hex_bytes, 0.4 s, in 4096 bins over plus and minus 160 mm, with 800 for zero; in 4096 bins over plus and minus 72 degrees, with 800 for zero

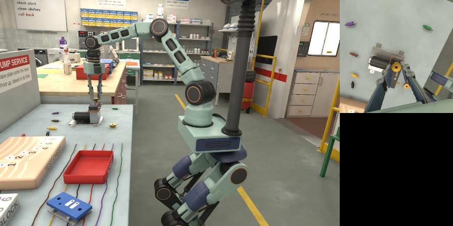R -391 320 1250, -1 100 1, 75 0 66, 28. Base. Camera 455, 1 31 95, 100 -5 0

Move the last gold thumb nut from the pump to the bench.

80780377D800800800D2D800800800
